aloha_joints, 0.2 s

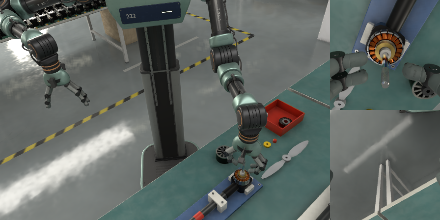R joints -19 80 136 69 -83 -45, 322 -352 294, 0 0 -100, 0 100 0, 126, tips 0 -75 146, 12 74 147, -12 74 147. L joints 27 4 65 4 -92 56, 561 271 115, 0 0 -100, -53 -85 0, 38, tips 0 28 129, 12 -27 131, -12 -27 131. Torso joints 889. Base. Camera 1121 47 868, -77 -3 -64, 4 99 -10
[0.472, 0.071, 1.139, 0.065, -1.609, 0.978, 0.30, 0.000, 0.028, 0.129, 0.012, -0.027, 0.131, -0.012, -0.027, 0.131, -0.340, 1.399, 2.369, 1.210, -1.453, -0.781, 1.00, 0.000, -0.075, 0.146, 0.012, 0.074, 0.147, -0.012, 0.074, 0.147, 0.889, 0.000, 0.000, 0.000]

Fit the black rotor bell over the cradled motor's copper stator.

[0.478, 0.077, 1.250, 0.071, -1.735, 0.940, 0.28, 0.000, 0.026, 0.129, 0.012, -0.025, 0.131, -0.012, -0.025, 0.131, -0.338, 1.395, 2.369, 1.209, -1.457, -0.782, 1.00, 0.000, -0.075, 0.146, 0.012, 0.074, 0.147, -0.012, 0.074, 0.147, 0.889, 0.000, 0.000, 0.000]
